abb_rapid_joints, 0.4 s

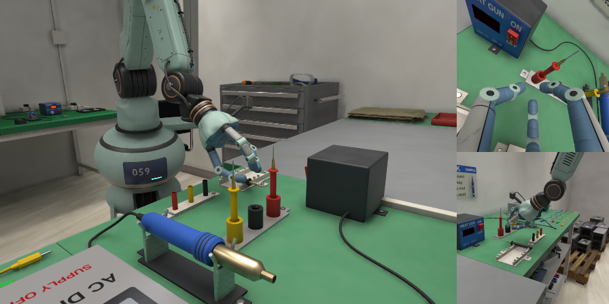R joints -11 24 123 -30 -27 100, 535 169 81, 66 38 -65, 52 -85 4, 28, tips 0 -22 147, 19 11 146, -20 11 147. Torso joints 211. Base. Camera 1110 -83 288, -91 33 -26, 35 94 -3
MoveAbsJ [-10.6,23.7,122.7,-29.9,-27.4,100.2], vmax, fine, tool0;
g_MoveTo 28.2;
Set_thumb [0.0,-22.1,146.7];
Set_index [18.8,10.6,146.3];
Set_middle [-19.6,11.3,146.6];
Set_torso [211.2];
Set_base [0.0,0.0,0.0];

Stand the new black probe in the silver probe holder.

MoveAbsJ [-17.2,18.3,120.0,-25.3,-1.5,99.2], vmax, fine, tool0;
g_MoveTo 28.4;
Set_thumb [0.0,-22.9,146.7];
Set_index [18.9,10.7,146.3];
Set_middle [-19.4,11.3,146.7];
